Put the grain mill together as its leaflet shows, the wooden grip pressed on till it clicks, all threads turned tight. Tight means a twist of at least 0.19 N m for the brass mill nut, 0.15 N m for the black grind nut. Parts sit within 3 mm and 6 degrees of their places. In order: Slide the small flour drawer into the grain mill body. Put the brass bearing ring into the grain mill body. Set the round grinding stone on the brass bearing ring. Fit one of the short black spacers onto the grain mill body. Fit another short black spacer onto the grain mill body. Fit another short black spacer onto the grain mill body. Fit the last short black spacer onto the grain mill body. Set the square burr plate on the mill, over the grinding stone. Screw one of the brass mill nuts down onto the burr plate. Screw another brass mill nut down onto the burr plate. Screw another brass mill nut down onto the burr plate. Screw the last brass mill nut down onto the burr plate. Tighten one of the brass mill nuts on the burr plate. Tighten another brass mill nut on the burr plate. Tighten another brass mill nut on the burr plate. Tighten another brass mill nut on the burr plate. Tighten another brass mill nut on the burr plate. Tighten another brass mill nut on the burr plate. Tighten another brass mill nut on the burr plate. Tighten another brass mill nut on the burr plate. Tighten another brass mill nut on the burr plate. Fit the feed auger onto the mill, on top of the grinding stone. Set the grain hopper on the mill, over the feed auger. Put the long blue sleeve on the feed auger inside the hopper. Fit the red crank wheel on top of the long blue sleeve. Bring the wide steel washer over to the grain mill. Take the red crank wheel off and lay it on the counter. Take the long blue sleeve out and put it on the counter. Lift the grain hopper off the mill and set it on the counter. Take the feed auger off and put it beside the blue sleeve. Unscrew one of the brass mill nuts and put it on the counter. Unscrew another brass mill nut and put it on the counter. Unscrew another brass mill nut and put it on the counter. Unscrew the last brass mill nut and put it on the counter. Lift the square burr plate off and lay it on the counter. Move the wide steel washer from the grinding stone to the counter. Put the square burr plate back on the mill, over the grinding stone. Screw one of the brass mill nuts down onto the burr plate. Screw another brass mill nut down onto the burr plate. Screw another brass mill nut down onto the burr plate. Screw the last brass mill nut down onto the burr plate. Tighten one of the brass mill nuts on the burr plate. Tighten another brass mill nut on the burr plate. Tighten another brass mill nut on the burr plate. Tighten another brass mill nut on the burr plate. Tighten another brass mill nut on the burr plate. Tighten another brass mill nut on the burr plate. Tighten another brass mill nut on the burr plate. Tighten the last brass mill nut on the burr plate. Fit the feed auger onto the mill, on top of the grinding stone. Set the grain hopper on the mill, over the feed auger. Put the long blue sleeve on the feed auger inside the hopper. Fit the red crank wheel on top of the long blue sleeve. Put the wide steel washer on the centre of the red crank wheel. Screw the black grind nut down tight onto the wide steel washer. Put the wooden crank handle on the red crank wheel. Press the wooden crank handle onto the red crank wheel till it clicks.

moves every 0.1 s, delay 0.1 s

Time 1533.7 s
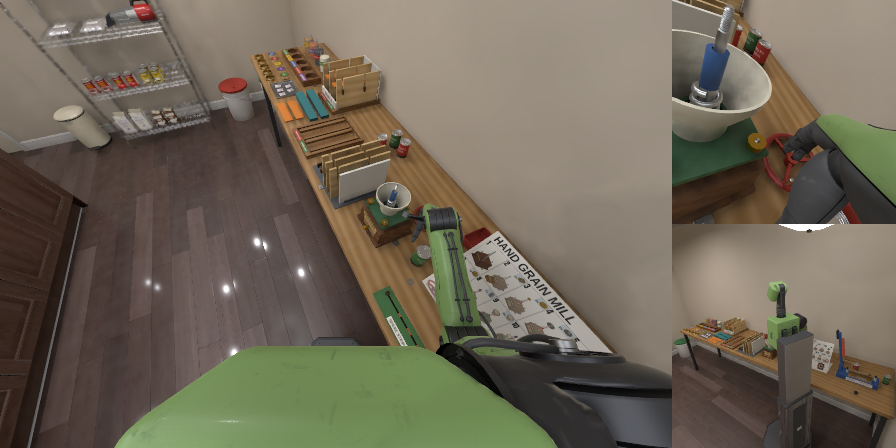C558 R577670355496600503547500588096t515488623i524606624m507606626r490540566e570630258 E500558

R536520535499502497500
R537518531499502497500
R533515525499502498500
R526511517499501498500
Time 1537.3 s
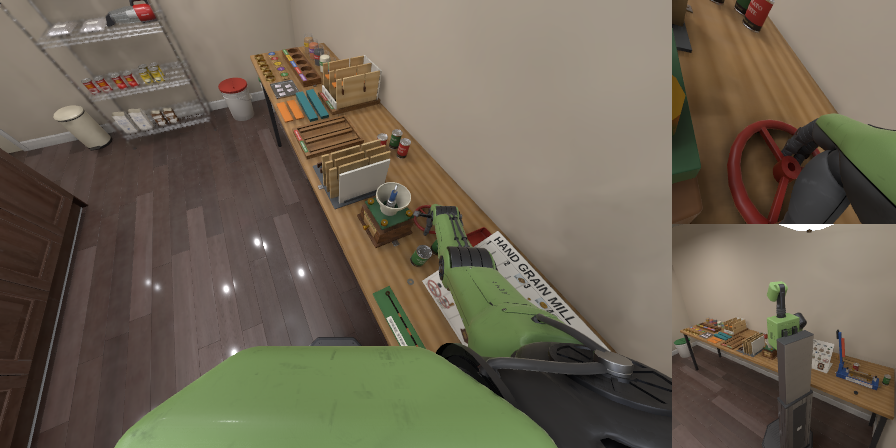C558 R598697374503600498544500590082t515496624i524594625m506593625r490540566e570612292 E500558

Rt501527501i499487501m500490500r500500497
Rt502536499i499483501m500484499
Rt502534498r500500497
Ri499482500m500483498r500500497
hold
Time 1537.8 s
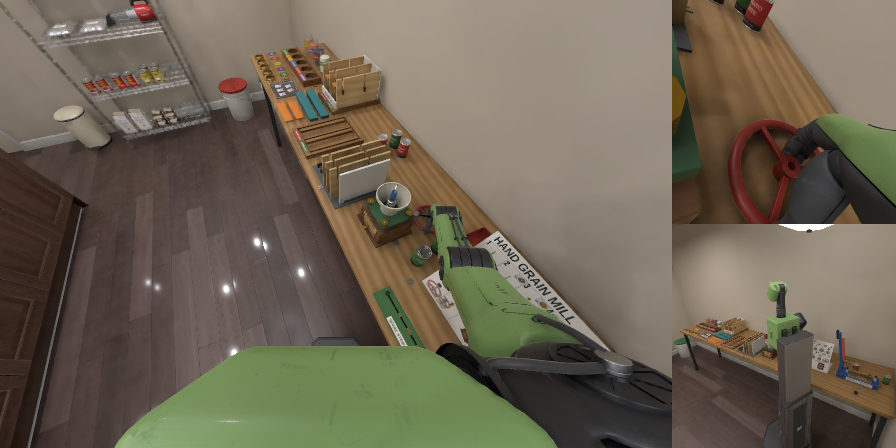C558 R598697374503600498544500590077t515500625i524593626m507593625r490540563e570612292 E500558

Rr500500497
hold
R500498500r500501497
R500487501500502500500
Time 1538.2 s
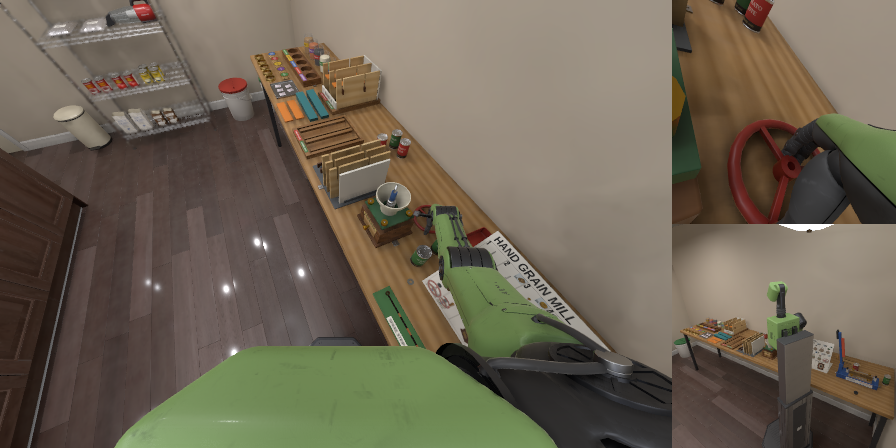C558 R598697374503600498544500590077t515500624i524592625m507593625r490541558e570612291 E500558

R500474501500503500500
R500459501501504500500r500501499
R500449500501505500500
R499443500500506500500
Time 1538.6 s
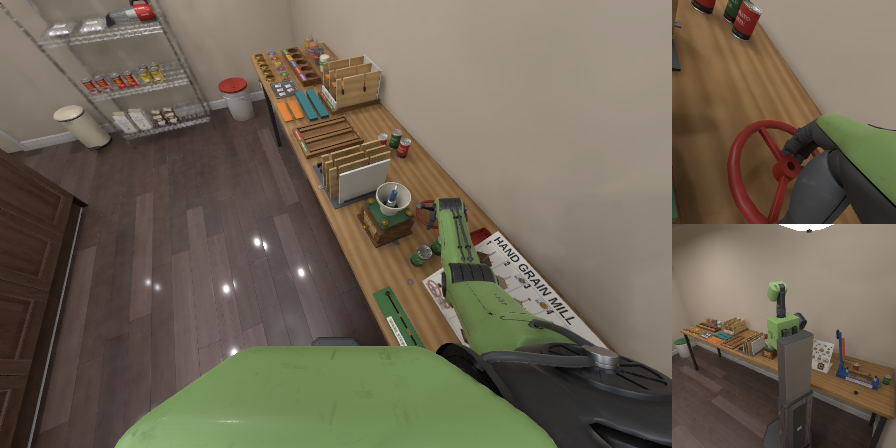C558 R599682374503600498549500587077t515500624i524592625m507593625r490542557e573618282 E500558

R499443501500506500500r500501499
R499444501500505500500
R499445501500505500500
R494445501
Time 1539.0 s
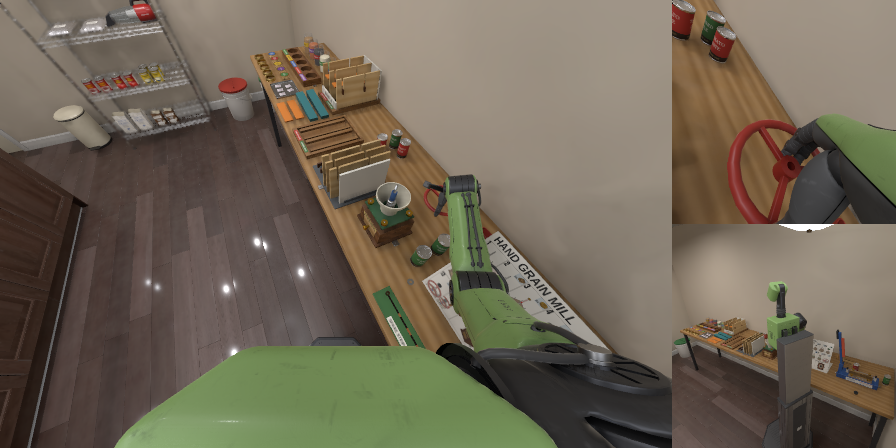C558 R598662374502600498555500584077t515500624i524592625m507593625r490543556e575618280 E500558

R487447501
R474455501499495500500
R462464502499490500500
R454470501499487501500
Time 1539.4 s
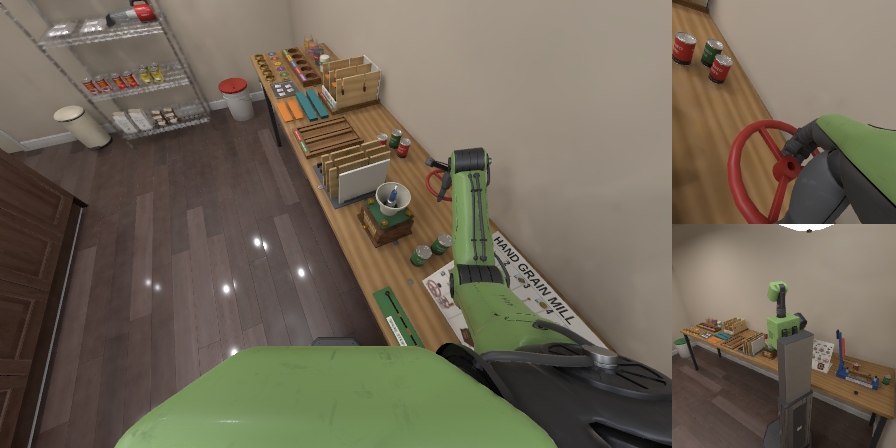C558 R591642374502600497553501585077t515500624i524592625m507593625r490543556e575616284 E500558

R452471499499486501500
R452472496500485500500
R453471494501485500500
R454471491501484500500
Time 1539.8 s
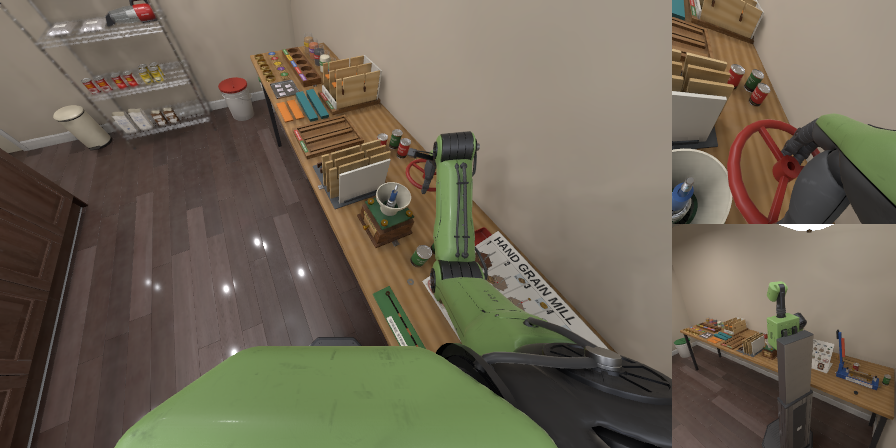C558 R572630373503600497534502594077t515500624i524592625m507593625r490543556e566617287 E500558

R455471489501484500500
R461487488501486500500
R470507490501489500500
R483523493500493500500
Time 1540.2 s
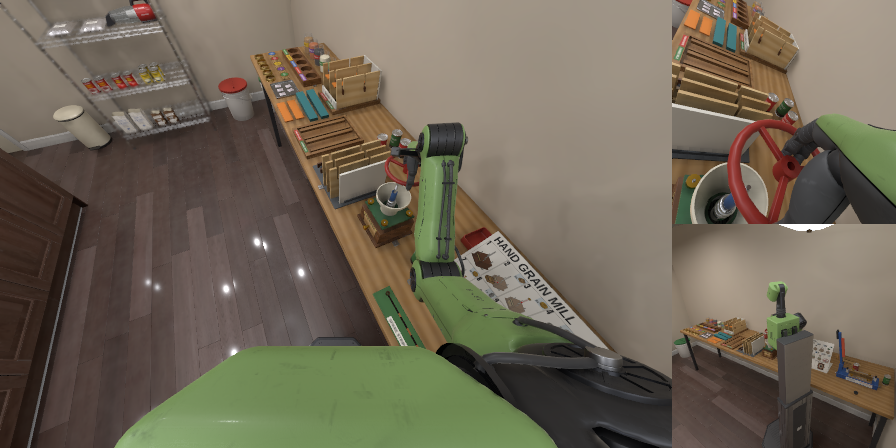C558 R554624368503600500512500599077t515500624i524592625m507593625r490543556e554620286 E500558

R493527497
R498519499
R499508500
hold
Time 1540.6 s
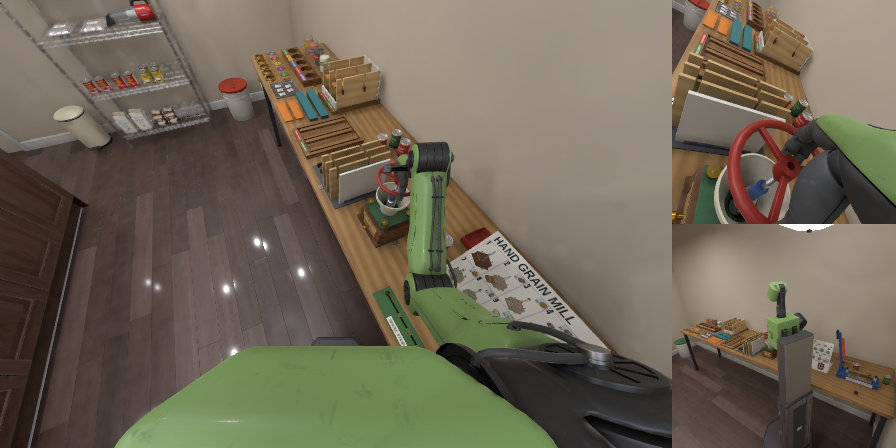C558 R552632367503600499509500600077t515500624i524592625m507593625r490543556e553623282 E500558

hold
R500498500
hold
hold
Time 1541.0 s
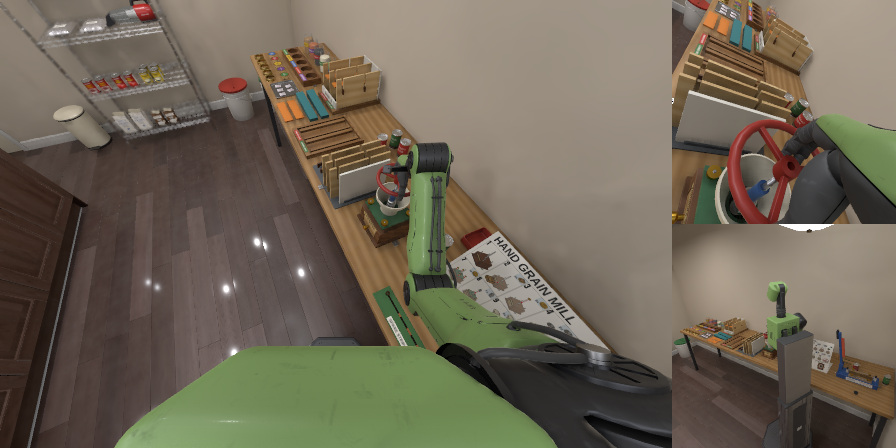C558 R552632367503600499509500600077t515500624i524592625m507593625r490543556e553623282 E500558

R500498500
Rt503533498i498482500
hold
hold
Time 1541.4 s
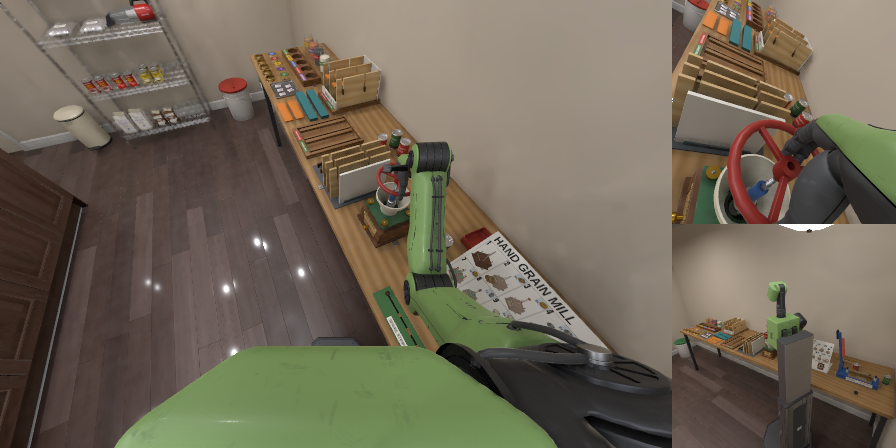C558 R552631367503600499509500600077t515500624i524592625m507593625r490543556e553623282 E500558

R500504499
R500508499
R500510499
R499508499501499500500
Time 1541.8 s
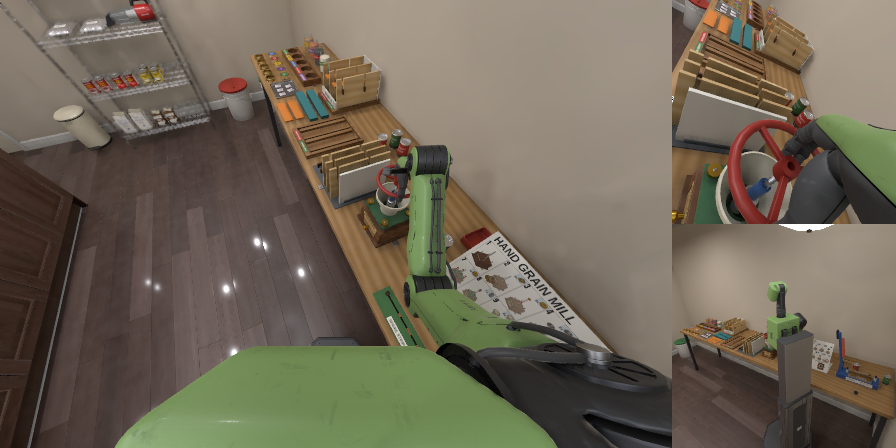C558 R552634367503600499509500600077t516500625i524592625m507593625r490543556e553623281 E500558

R499509499
R500508499
R500504500
R500501500
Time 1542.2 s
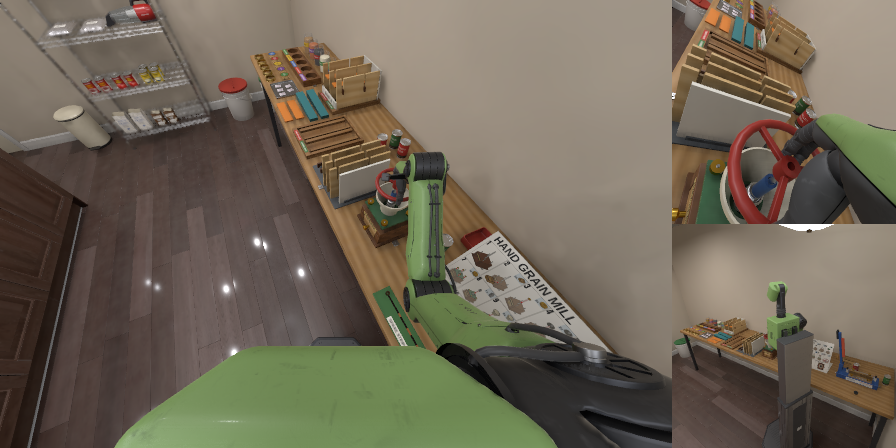C558 R552638367503600500509500600077t516500625i524592625m507593625r490543556e553624279 E500558

hold
hold
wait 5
R500507499
R500514499
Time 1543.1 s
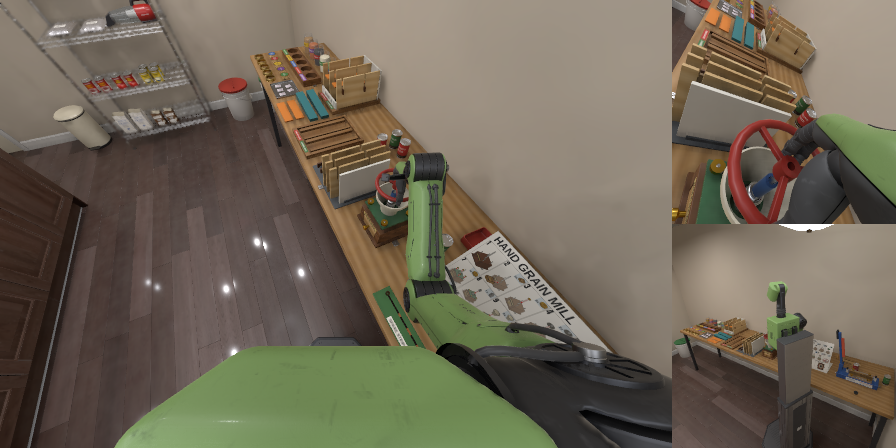C558 R552638367503600500508500600077t516500625i524592625m507593625r490543556e553625278 E500558

R500516499
R499513500t501533498
R499507500
hold
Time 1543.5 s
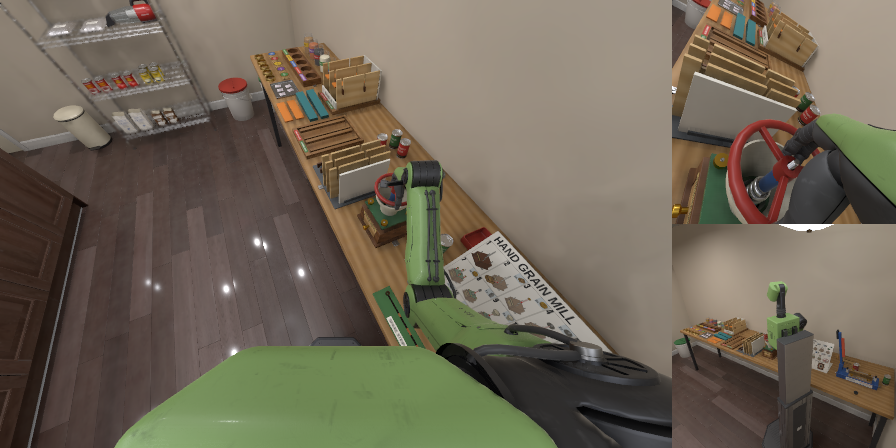C558 R552644367503600500508500600077t515500625i524592625m506593625r490543556e552626276 E500558

hold
Rt501525499i499487500m500487499
Rt500508500i500496500m500496500
R499497500t500499500i500501500m500501500
R499494499t500498500i500502500m500502500
R499482499t500497500i500503500m500503500
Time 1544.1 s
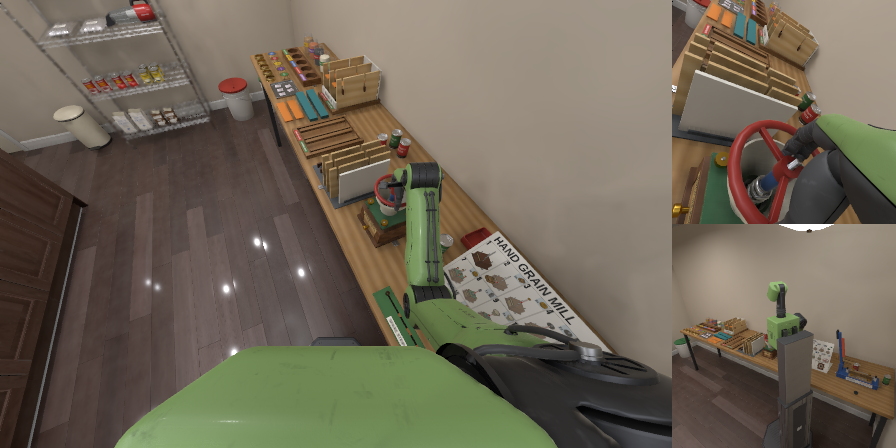C558 R552644367503600500508500600080t515499624i524593625m506594625r490543556e553626276 E500558

R500471499t500497500i500504500m500504500
R500462500500501500500t500492500i500506501m500510500r500498504
R500462500m500508500r500499505
R500474501i500505499r500499505
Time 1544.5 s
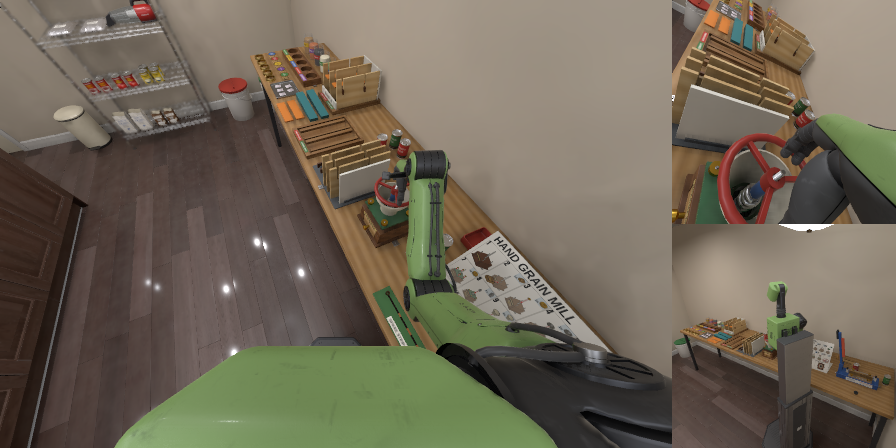C558 R552634367503600500509499600091t515493624i524599626m506600625r490542556e553624281 E500558

Rr500499506
Rr500499505
Rr500499504
hold
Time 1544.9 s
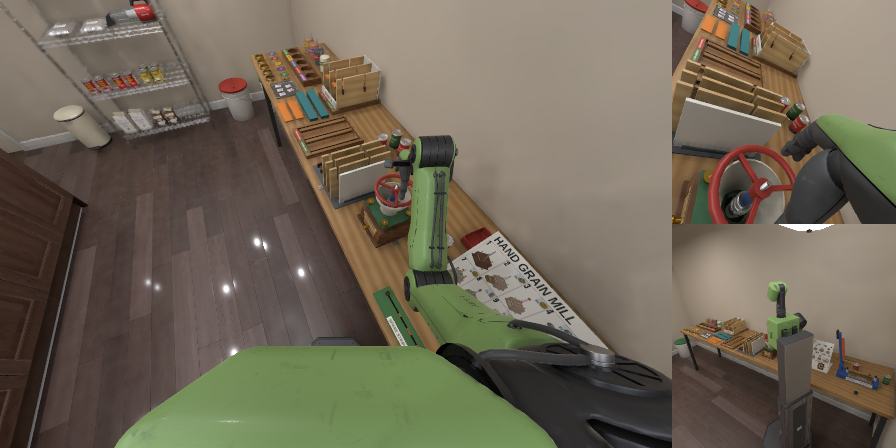C558 R552627367503600500509500600096t515489623i524601626m506604625r490540565e553621284 E500558

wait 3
Ri500503499
hold
hold
Ri499503499m500499500
Ri497503499m499485499
Rt500499500i494503498m498460487
Ri493503499m499446464
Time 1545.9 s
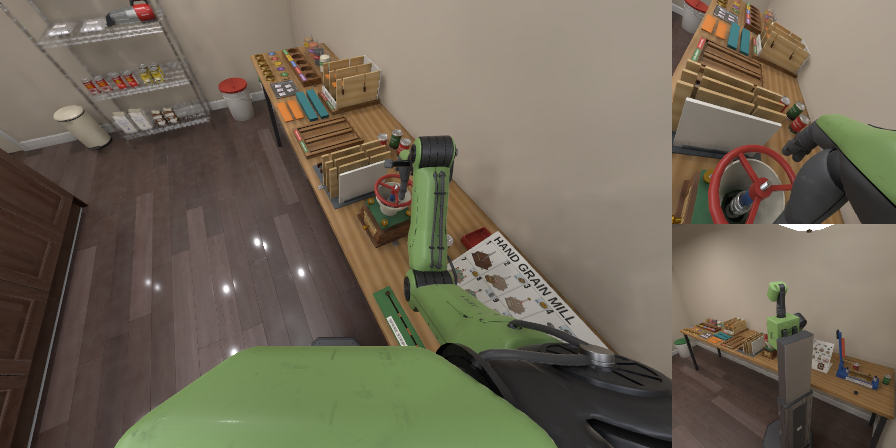C558 R552627367503600500509500600096t515489623i523603625m506600625r490540566e553621284 E500558

Rm501458453
Rt500499500m501480464
hold
hold
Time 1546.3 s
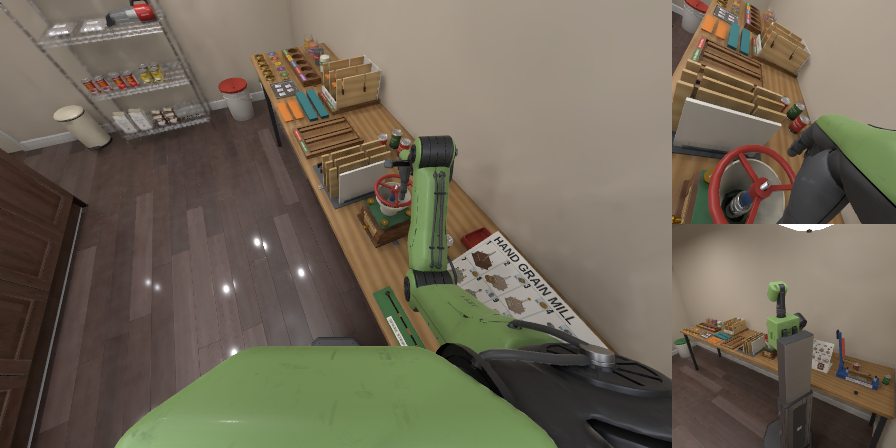C558 R552627367503600500509500600071t515489623i516605624m506544579r490540566e553621284 E500558

hold
hold
R503493495500502500500t500501500i499496501
R508489489500505500500t500509501i499484501
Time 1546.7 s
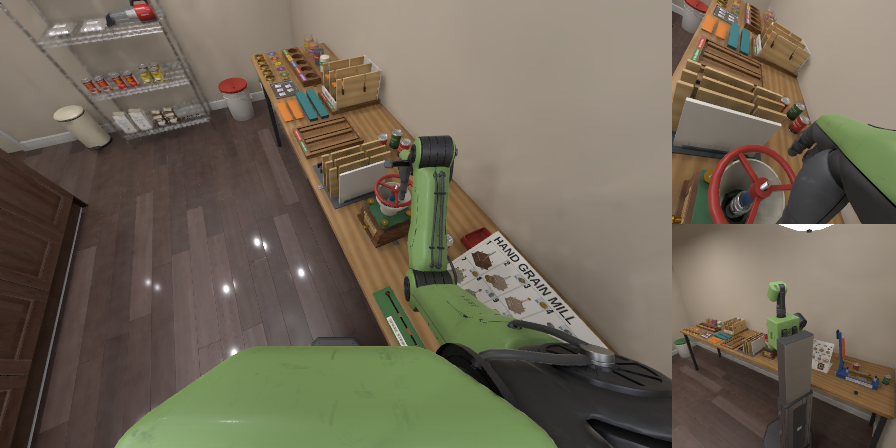C558 R552627367503600500510500600071t515488623i516605624m506543575r490540566e553621284 E500558

R515504479499508501500t500515501i499483497
R520525470499510501500t500514497i500486493
R522534463499511500500t500512492i501487483
R521533460500511500500t501513483i501489486
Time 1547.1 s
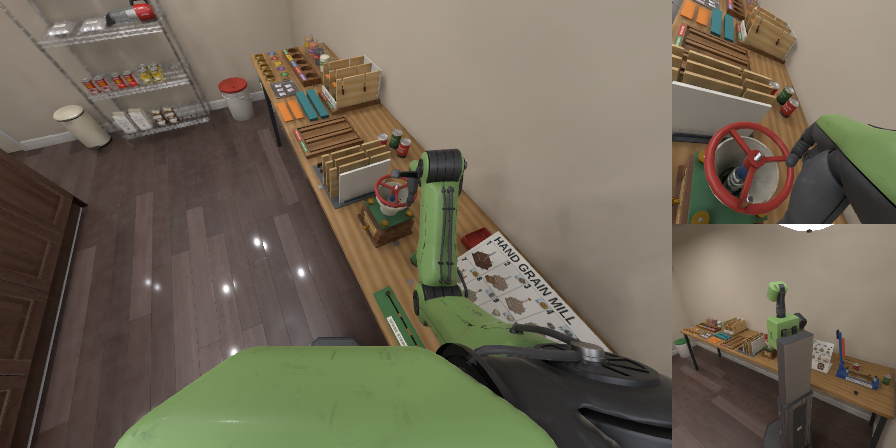C558 R558631357502600499522500598045t515504623i515585619m506543575r490540566e558625277 E500558

R519531458500510500500t501510486i501490491
R517530457500509500500t501512490i501497498
R515526455500509500500t500504497i501496500
R514523452500508500500t500503499
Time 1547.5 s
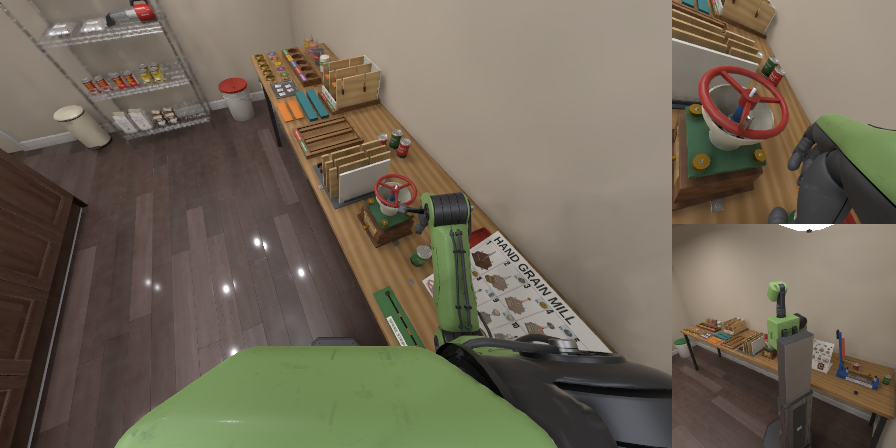C558 R566644340502600499535500594025t516519607i516574608m506543575r490540566e567631256 E500558

R511521450500507500500t500501499i500498499m500500499
R508521451500505501500t501508498i501492497m501500497r500500498
R504529459500501501500t500500499i500498500m500500499r500500501
R502540470500496501500t500505499i501494499m500500498r500500499
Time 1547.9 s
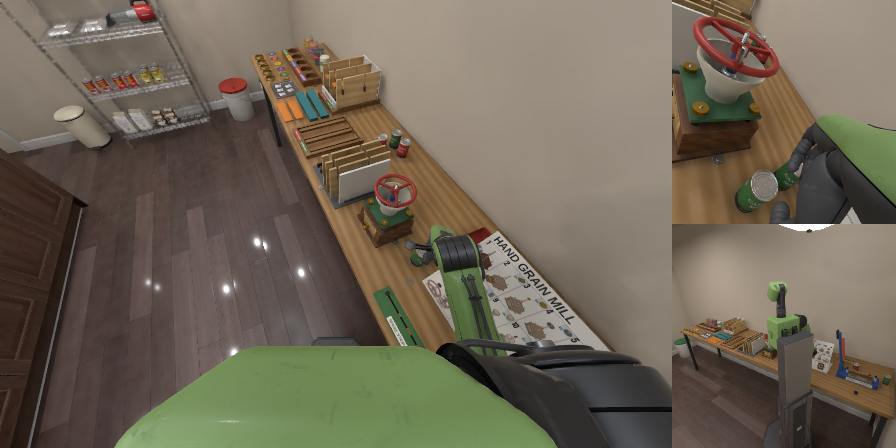C558 R571653319501600500543500590017t517523606i517568606m506543573r490540565e577630232 E500558

R500549485500493501500t500499501i499504502m500500501r500500501
R500553495500492500500
R499553500500493500500
R499551499500494500500
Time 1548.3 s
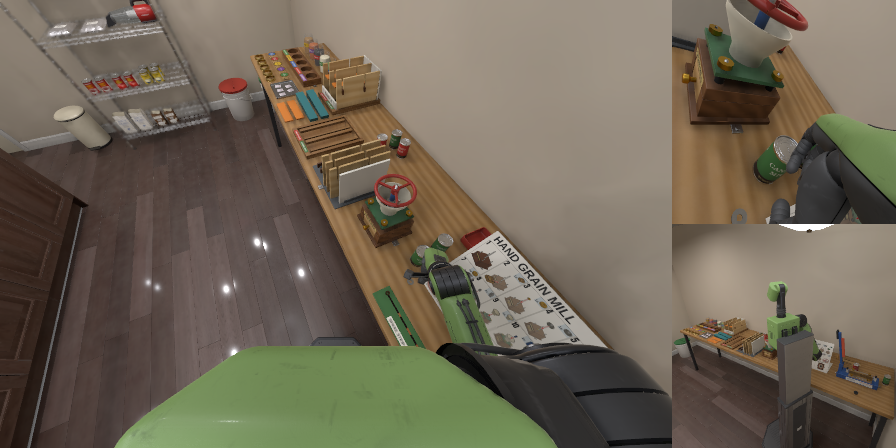C558 R571677313500600499533500594019t517523606i517571608m506543574r490540566e576628217 E500558

R499542499500495500500t500499500
R500531499500497500500
R500517500501498500500
hold
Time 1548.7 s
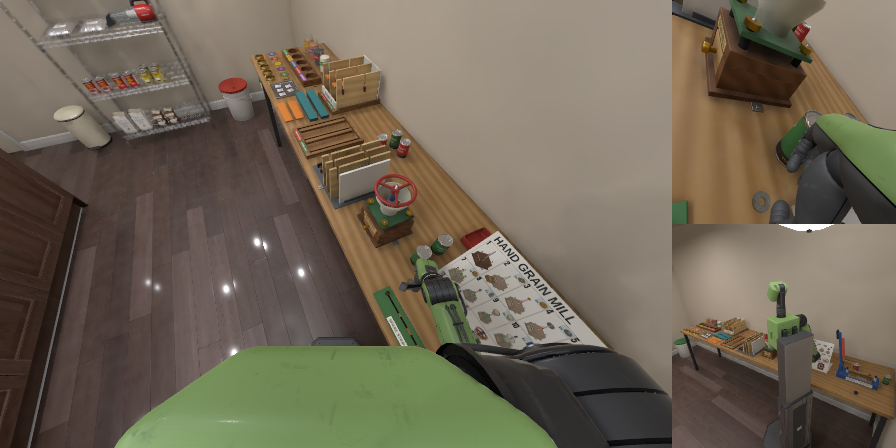C558 R571690313500600499529501596020t517522606i517571608m506543574r490540566e572629217 E500558

R500500500500500500500
hold
hold
R501514501500499500500
